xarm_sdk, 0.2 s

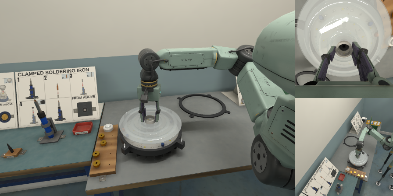R 569 252 121, 0 0 -100, 39 92 0, 47. Base. Camera 51 324 493, 88 -11 -47, -14 -99 -4
arm.set_servo_cartesian([569.5, 251.8, 121.1, 179.9, -0.1, 157.1])
arm.set_gripper_position(330)
base.move(0.0, 0.0, 0.0)

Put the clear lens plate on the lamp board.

arm.set_servo_cartesian([569.5, 251.8, 118.1, 179.9, 0.0, 157.1])
arm.set_gripper_position(254)
